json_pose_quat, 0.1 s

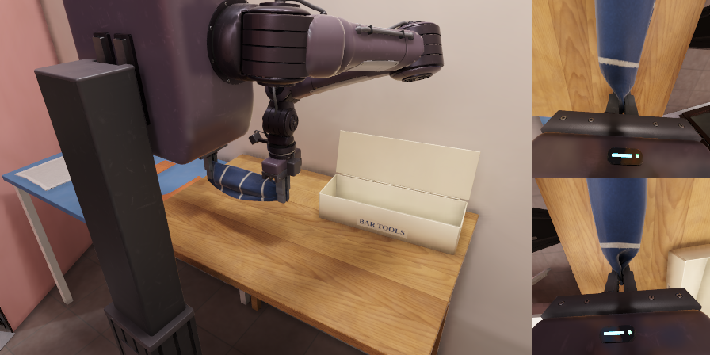R 288 -64 151, 0 0 -100, 100 4 0, 7. L 277 187 153, 0 0 -100, -100 -4 0, 7. Base. Camera -376 -564 659, 68 56 -48, 62 -78 -5
{"right": {"position": [0.288, -0.064, 0.151], "rotation": [0.001, 0.693, 0.721, 0.001], "gripper": 0.007}, "left": {"position": [0.277, 0.187, 0.153], "rotation": [0.000, -0.721, 0.693, 0.000], "gripper": 0.007}, "base": [0.000, 0.000, 0.000]}

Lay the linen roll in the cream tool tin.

{"right": {"position": [0.288, -0.064, 0.152], "gripper": 0.005}, "left": {"position": [0.277, 0.188, 0.153], "rotation": [0.000, -0.721, 0.693, -0.001], "gripper": 0.006}, "base": [0.002, -0.004, 0.000]}
